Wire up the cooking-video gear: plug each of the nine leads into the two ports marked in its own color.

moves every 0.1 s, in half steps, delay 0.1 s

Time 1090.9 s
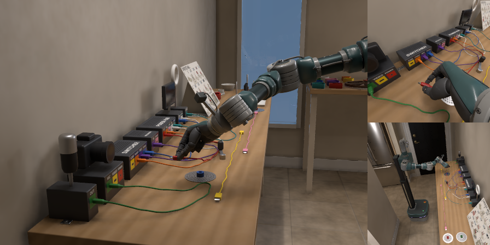C513 R495592527442579482470500595000t517535624i516556626m507545563r490543556l478542550e583540577

B496555496
B496549496
B496541496
B497532497
B498523498
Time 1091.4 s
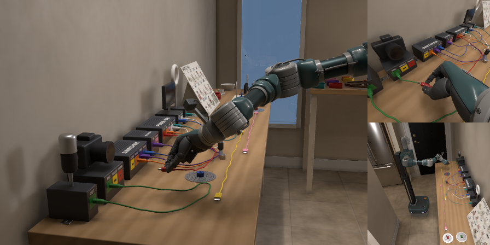C513 R489592504441579483472500596000t517535624i516556626m507545563r490543556l478542550e577540552

Rt502511497i502487495 B499513499
hold
hold
hold
hold
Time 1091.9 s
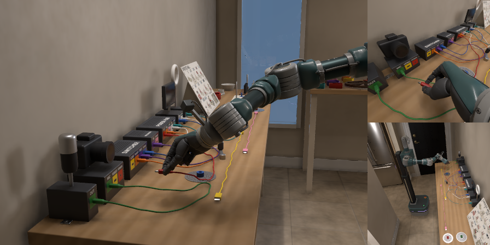C513 R488592501441579483472500596001t518535625i516556625m507545563r490543556l478542550e575540547

hold
hold
hold
hold
hold
hold
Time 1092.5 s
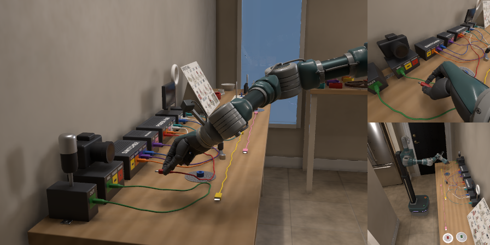C513 R488592500441579483472500596001t518535625i516556625m507545563r490543556l478542550e575540547

R504498501
R505498503 B501502500
R507498505 B502503500
R507500507 B502504500
R509500506 B502505500
R512498508 B503506500
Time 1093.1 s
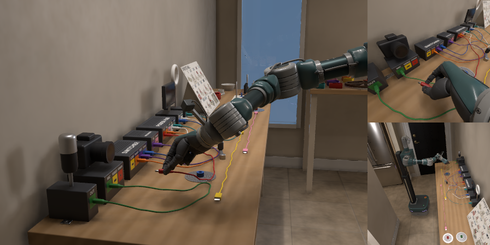C513 R488592501441579483472500596001t518535625i516556625m507545563r490543556l478542550e575540547

R514498507 B503507500
R514500509 B504507500
R515500513 B504508500
R517498513 B505509500
R517500515 B505510500
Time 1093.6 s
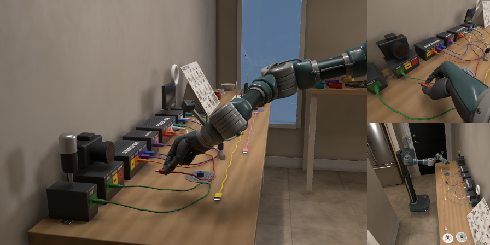C513 R488592501441579483472500596001t518535625i516556625m507545563r490543556l478542550e572540549

R519500515 B505511500
R522500516 B506512500
R522498518 B506513500
R522498518 B506513500
R522500520 B506513500
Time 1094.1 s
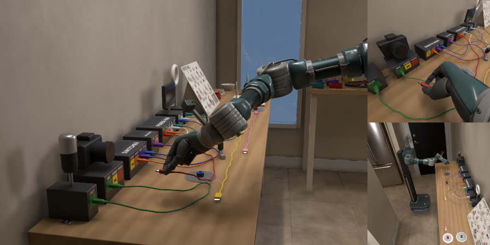C513 R488592501441579483472500596001t518535625i516556625m507545563r490543556l478542550e569540551

R527500521 B507514500
R527500521t500512496 B508515500
R525500522 B508515500
R527500521 B508516500
R527500523 B508516500
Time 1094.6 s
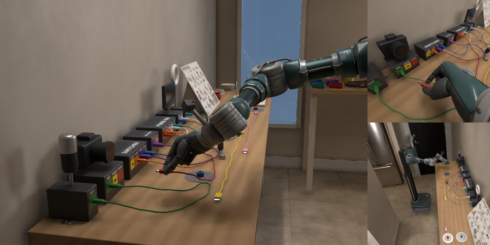C513 R488592501441579483472500596000t517535625i516556625m507545563r490543556l478542550e566539553

R529498523 B508516500
R529498521 B508516500
R529500525 B508517500
R529500523 B508517500
R527500523 B508517500
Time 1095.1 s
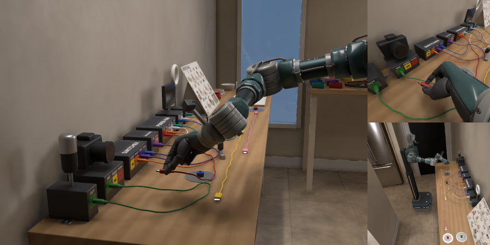C513 R488592501441579483472500596000t517535624i516556625m507545563r490543556l478542550e562539555

R527500523 B508517500
R527500525 B508517500
R529500523 B508516500
R529498523 B508516500
R527498521 B508516500
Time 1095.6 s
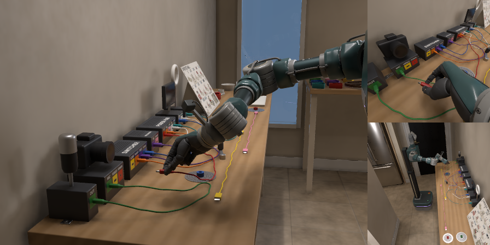C513 R488592501441579483472500596000t517535624i516556625m507545563r490543556l478542550e560538556

R527498521 B508516500
R526500519 B508516500
R527500521 B508515500
R525500522 B507515500
R524500520 B507514500
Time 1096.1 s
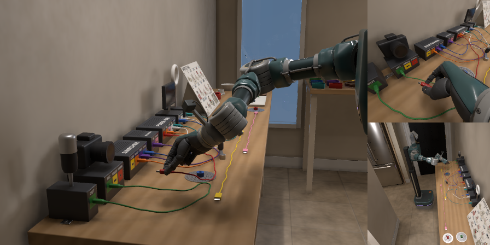C513 R488592501441579483472500596000t517535624i516556625m507545563r490543556l478542550e558538557

R522500518 B506514500
R522498516 B506513500
R520498516 B506512500
R521498514 B506511500
R519500515 B506511500
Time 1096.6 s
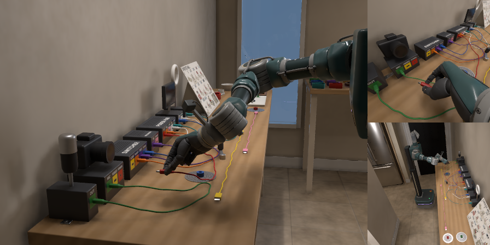C513 R488592501441579483472500596000t517535624i516556625m507545563r490543556l478542550e557537557

R517500513 B505510500
R516500511 B505509499
R514498509 B504508500
R514498509 B504508500
R512500508 B503507500
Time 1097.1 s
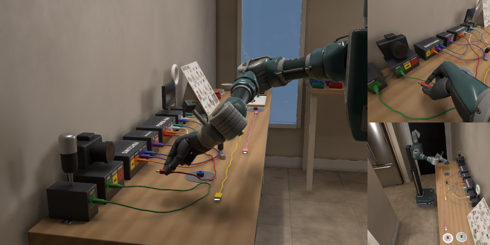C513 R488592501441579483472500596000t517535624i516556625m507545563r490543556l478542550e557537557

R511500504 B503506500
R509500504 B502505500
R507498505 B502504500
hold
R504498499 B501501500
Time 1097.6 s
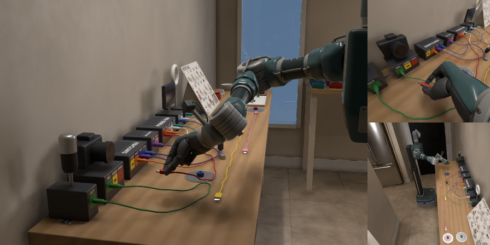C513 R488592501441579483472500596000t517535624i516556625m507545563r490543556l478542550e556537557

hold
hold
hold
R499488496
R496476493502500498500
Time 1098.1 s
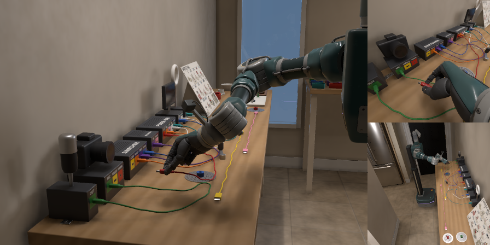C513 R488592501441579483472500596000t517535624i516556625m507545563r490543556l478542550e556536557

R492456489501502496500
R487440486501504494500
R478428490503506493500e475440487
R473428497502510491500e472428481
R466442513502520491500
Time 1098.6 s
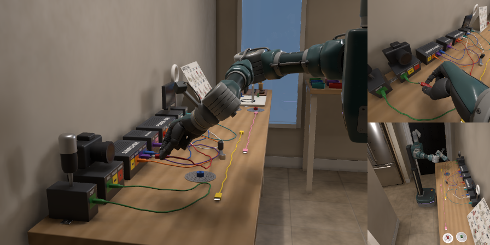C513 R485579499444582485475500597000t517535624i516556625m507545563r490543556l478542550e553529555

R463466528502528491500
R461500540502534491500e475476474
R466530545501536494500e479492476
R472556544500536498500
R479574539500532498500
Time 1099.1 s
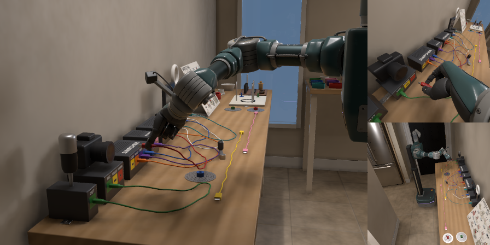C513 R476578509448586500500500600000t517535624i516556625m507545563r490543556l478542550e546520549

R476580533502524498500
R471580528501518496500i503486495
R466570523499512496500t501515495i503484493
R465556517499506496500t501518494i503481492
R472540512t502520492i503479490
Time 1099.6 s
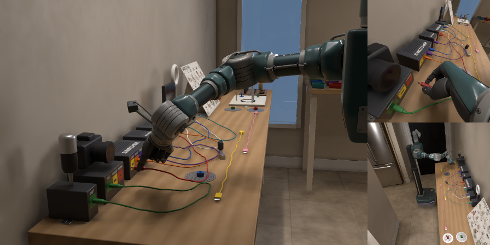C513 R468597517452587509518500598000t517535625i517555625m507545563r490543556l478542550e543531543

R481526508t502523491i504477489
R492510502500500500500t502521492i504479491
Rt501513496i502486495
R502500498t501511497i501488496
Ri502487495
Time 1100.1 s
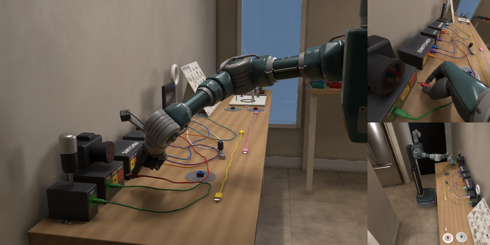C513 R465602519453588509519500598000t517535624i517556626m507545563r490543556l478542550e541534540

hold
R500498498
R492498502
R483500505
R483500505
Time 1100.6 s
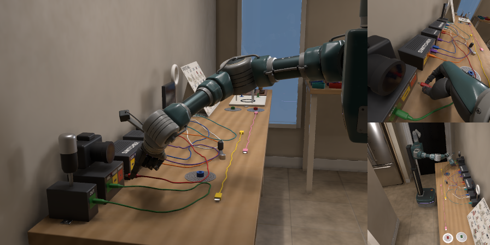C513 R463602519453588509518500598001t517534625i517555625m507545563r490543556l478542550e541534540

R488500502
R490498500
R490498500
R492498500
R492498500
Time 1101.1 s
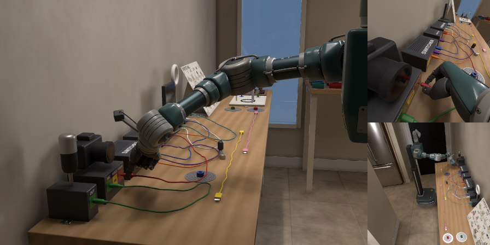C513 R460602520453588509519500598001t517534625i517555625m507545563r490543556l478542550e540534538

Rt503515495i502486494
Rt504518494i503483493
Rt504520493i503481492
Rt505522491i504479490
Rt504525490i502474487
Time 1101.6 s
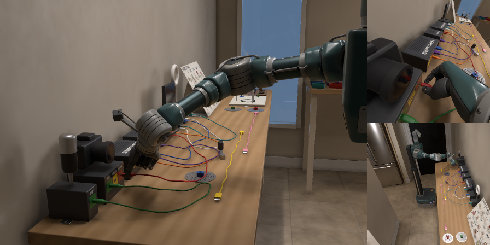C513 R460602521453588509519500598000t517536625i521555626m507545563r490543556l478542550e540534537

hold
Rt506525490i505475488
hold
hold
R497502496500508500500
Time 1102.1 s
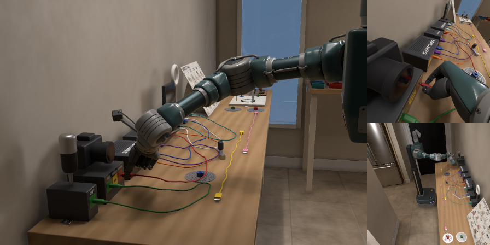C513 R459602520453588509518500598000t517535625i516555625m507545563r490543556l478542550e540534537

R495504495500514502500
R495506497501506506500
R496504501504494509500
R497500507503486504500
R493496507499488494500
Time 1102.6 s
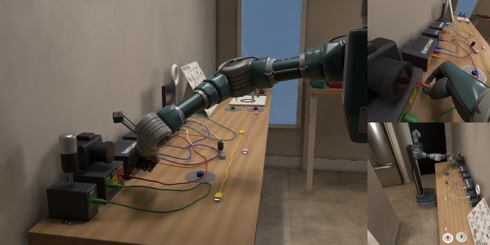C513 R459603520450586511520500598000t517535625i516555625m507545563r490543556l478542550e539535536

R491494504498498488500
R490496500498510490500
R491498498500512498500
R491502498501508506500
hold
